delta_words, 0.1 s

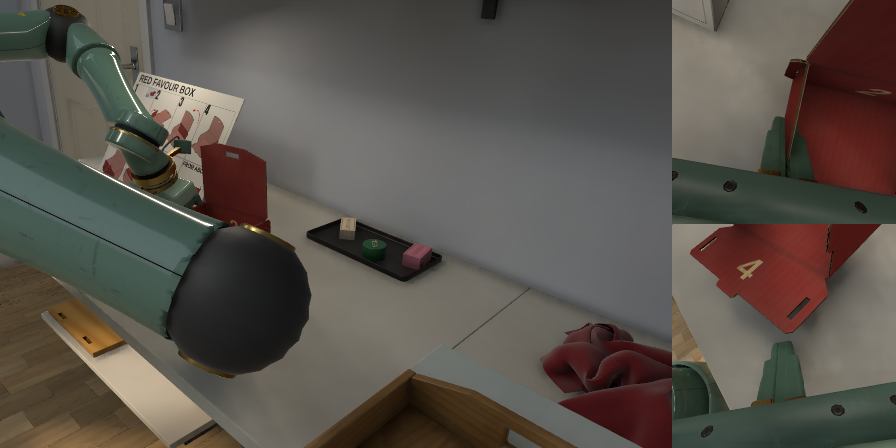R -182 450 685, -24 71 66, 94 0 35, 0. L -244 411 870, 22 92 31, 84 -2 -54, 1. Base. Camera 478, 2 39 92, 100 -6 0

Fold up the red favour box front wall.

R left 32 up 2 away 28 cw 1 L right 0 close 1 B500500500
